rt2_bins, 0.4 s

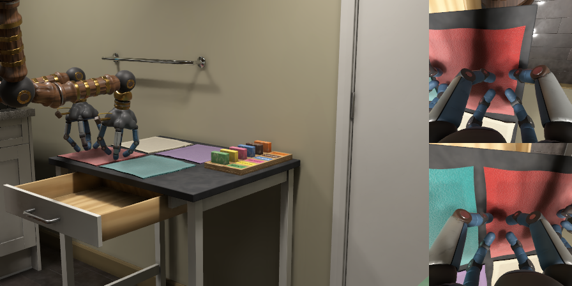R 598 -87 852, 0 21 -98, 71 69 15, 47, tips 0 -36 179, 30 0 177, 0 31 178, -31 0 178. L 596 98 849, 0 -21 -98, -71 69 -15, 49, tips 0 39 179, 28 0 177, 0 -30 177, -28 1 177. Base. Camera -783 -1778 1327, 74 64 -20, 65 -76 0

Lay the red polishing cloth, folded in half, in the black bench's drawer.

0 128 130 129 128 128 128 125 128 122 128 138 128 128 128 136 128 120 127 128 128 127 129 128 128 128 123 128 133 128 138 128 128 128 123 128 118 128 128 128 128 128
